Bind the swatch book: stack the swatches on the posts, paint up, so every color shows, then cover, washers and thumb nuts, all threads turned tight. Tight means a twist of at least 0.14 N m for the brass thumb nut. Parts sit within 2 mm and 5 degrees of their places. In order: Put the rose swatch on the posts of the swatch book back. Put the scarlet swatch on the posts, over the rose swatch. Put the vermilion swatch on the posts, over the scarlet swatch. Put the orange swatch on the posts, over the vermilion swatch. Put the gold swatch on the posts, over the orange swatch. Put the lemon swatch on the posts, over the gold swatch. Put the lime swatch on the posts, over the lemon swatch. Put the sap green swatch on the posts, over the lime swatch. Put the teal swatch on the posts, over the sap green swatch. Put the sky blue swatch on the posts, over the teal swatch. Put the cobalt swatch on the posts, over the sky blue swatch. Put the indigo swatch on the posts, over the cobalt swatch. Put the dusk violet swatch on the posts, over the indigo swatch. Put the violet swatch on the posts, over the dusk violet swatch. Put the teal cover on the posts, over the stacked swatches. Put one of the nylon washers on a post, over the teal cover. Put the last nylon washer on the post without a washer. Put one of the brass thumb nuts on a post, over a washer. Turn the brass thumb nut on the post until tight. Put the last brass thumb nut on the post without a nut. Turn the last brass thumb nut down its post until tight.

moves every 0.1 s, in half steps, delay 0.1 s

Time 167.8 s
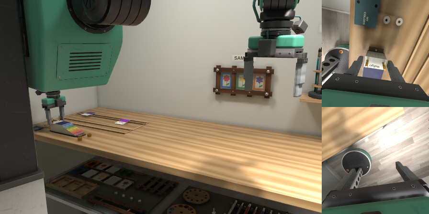C512 R558528412499600500566501424110e529418342 L359594590500600499551500586068e312465559

L500442514502490500500
L508434539502474500500
L517452568500458500500
L521484598498444498500
L524508614500436498500
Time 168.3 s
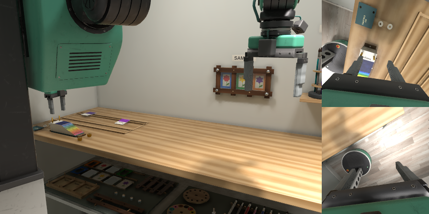C512 R558528412499600500566501424110e529418342 L361581598500600500535500594068e309462555

L524514618500432500500
L522514616500432500500
L524512614500432500500
L524510614502432500500
L524512614502432500500
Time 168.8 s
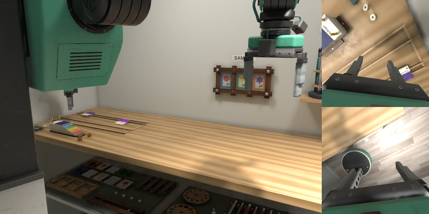C512 R558528412499600500566501424110e529418342 L368584630500600499473501596068e322474570

L521512612502432500500
L521512608502436502500
L518510590502446502500e586542547
L514508565500460502500
L506500540502476500500
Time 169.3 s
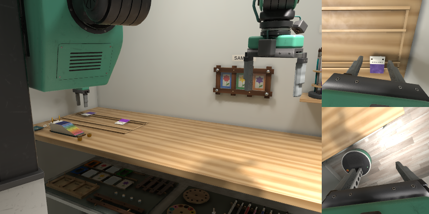C512 R558528412499600500566501424110e529418342 L375588659500600499423501564068e344488584

hold
L496498501502498502500
hold
hold
L501520496
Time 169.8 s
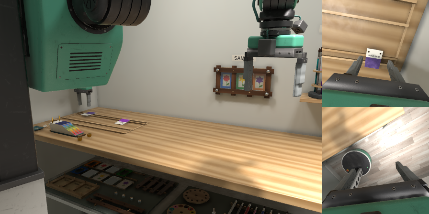C512 R558528412499600500566501424110e529418342 L376589665500600500416500555068e350490586

L501542494
L499554494
L499556494
L499542496
L500522498
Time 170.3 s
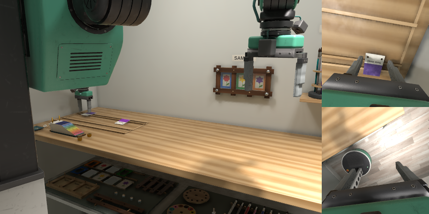C512 R558528412499600500566501424110e529418342 L376600664500600500417500555068e355497587

L499508496
L499500496
hold
hold
hold
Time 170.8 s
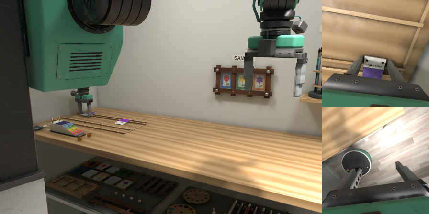C512 R558528412499600500566501424110e529418342 L376603664500600500417500555068e356499587

hold
L500498498500500500483
hold
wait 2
L499482496
L499458496
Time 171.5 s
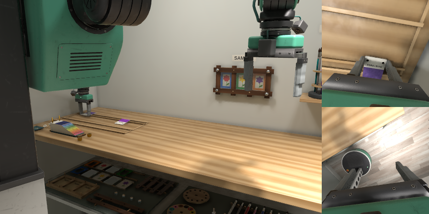C512 R558528412499600500566501424110e529418342 L376604664500600500417500555058e357499587

L496430486500506500490
L495410466500520498500
L488416435498536498500
L481446404495556497500
L480472382493568497500
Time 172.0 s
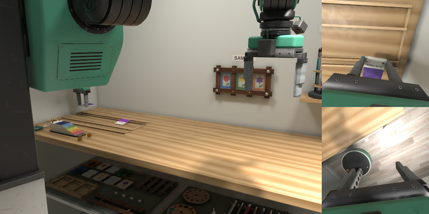C512 R558528412499600500566501424110e529418342 L375586657500600500425500567058e341486582

L478486374493574497500
L479492376493574495500
L476494374493574493500
L476492374495574493500e443462444
L476492374495574493500
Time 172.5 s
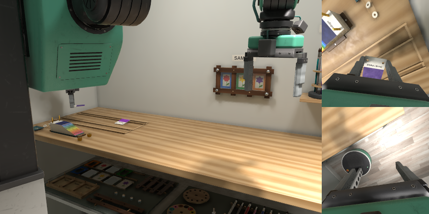C512 R558528412499600500566501424110e529418342 L368582625502600494483506598058e320472568

L479492376495572491500
L479492380495570491500
L482500400497556492500
L487512429499534496500
L492514459498516498500
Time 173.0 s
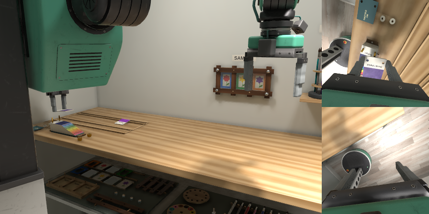C512 R558528412499600500566501424110e529418342 L362580593504599488545508589058e309462555

L496506484498506498500
L497502496
hold
hold
L498498498
